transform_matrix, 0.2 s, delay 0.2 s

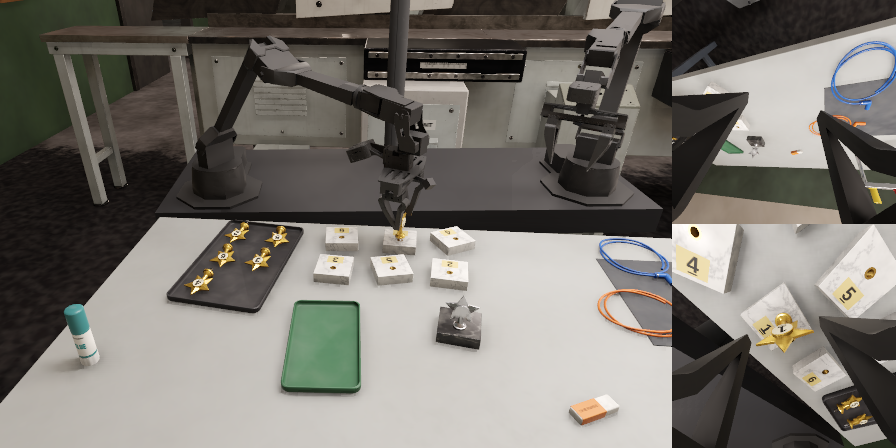R 368 -49 73, 1 -1 -100, 88 -47 1, 66. L 302 287 158, 30 -22 -93, 58 81 0, 66. Camera 1206 -180 526, -87 0 -49, 1 100 0
right matrix: 0.466 0.885 0.006 0.368 0.885 -0.466 -0.006 -0.049 -0.002 0.008 -1.000 0.073; gripper: 0.066
left matrix: -0.757 0.580 0.301 0.302 0.538 0.815 -0.216 0.287 -0.370 -0.002 -0.929 0.158; gripper: 0.066

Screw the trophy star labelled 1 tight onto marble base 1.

right matrix: 0.274 0.962 0.008 0.368 0.962 -0.274 -0.007 -0.049 -0.005 0.009 -1.000 0.073
left matrix: -0.757 0.581 0.298 0.303 0.539 0.814 -0.216 0.287 -0.368 -0.003 -0.930 0.158
